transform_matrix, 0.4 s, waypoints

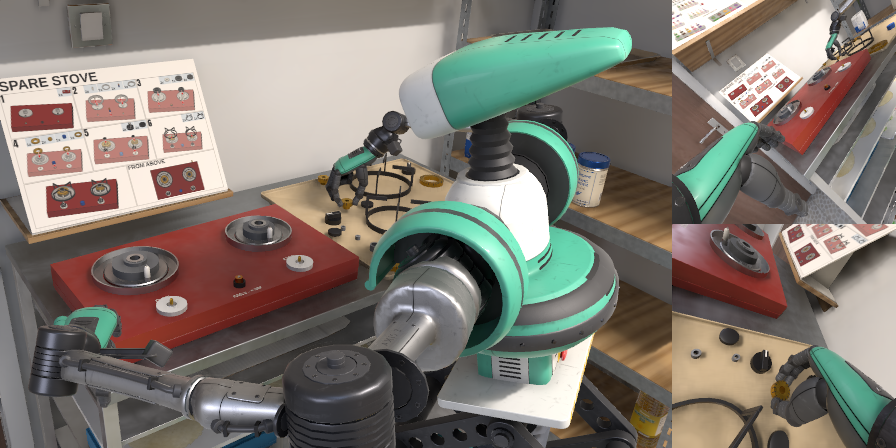R 504 -452 41, 1 0 -100, 85 53 1, 22, tips 15 28 124, 24 65 125, 6 66 125, -10 40 61, -21 40 55. L 479 382 120, 23 -32 -92, -52 76 -39, 90, tips 15 6 125, 21 -99 126, 4 -99 125, -12 -100 122, -28 -99 104. Base. Camera -115 938 729, 38 -81 -44, -89 -44 5
right matrix: -0.534 0.845 0.012 0.504 0.845 0.535 -0.002 -0.452 -0.008 0.009 -1.000 0.041; gripper: 0.022; thumb: 0.015 0.028 0.124; index: 0.024 0.065 0.125; middle: 0.006 0.066 0.125; ring: -0.010 0.040 0.061; little: -0.021 0.040 0.055
left matrix: -0.822 -0.522 0.229 0.479 -0.570 0.757 -0.319 0.382 -0.007 -0.393 -0.920 0.120; gripper: 0.090; thumb: 0.015 0.006 0.125; index: 0.021 -0.099 0.126; middle: 0.004 -0.099 0.125; ring: -0.012 -0.100 0.122; little: -0.028 -0.099 0.104
base: 0.000 0.000 0.000

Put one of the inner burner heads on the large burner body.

right matrix: -0.534 0.846 0.012 0.504 0.846 0.534 -0.002 -0.452 -0.008 0.009 -1.000 0.056; gripper: 0.007; thumb: 0.016 0.042 0.120; index: 0.023 0.058 0.123; middle: 0.006 0.060 0.123; ring: -0.010 0.041 0.057; little: -0.021 0.040 0.053
left matrix: -0.822 -0.522 0.229 0.479 -0.570 0.757 -0.319 0.382 -0.007 -0.393 -0.920 0.121; index: 0.021 -0.100 0.126; little: -0.028 -0.100 0.105
